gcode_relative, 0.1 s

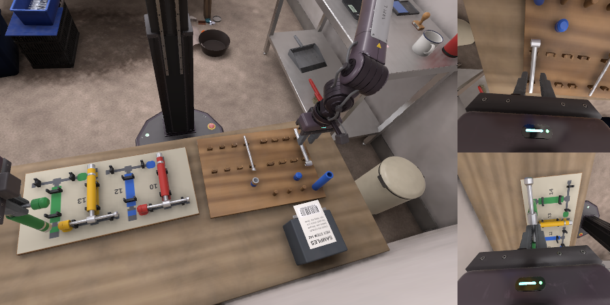R 538 -352 1006, 0 1 -100, -100 -2 0, 7. L 424 355 872, 0 0 -100, -2 -100 0, 26. Base. Camera 754 -50 1522, -44 21 -87, 23 97 11

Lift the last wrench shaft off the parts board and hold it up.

T1 G91 G1 X-3.1 Y1.1 Z-8.0 A0.0 B0.0 C0.0 S0.0
T2 G91 G1 X1.0 Y1.0 Z-8.0
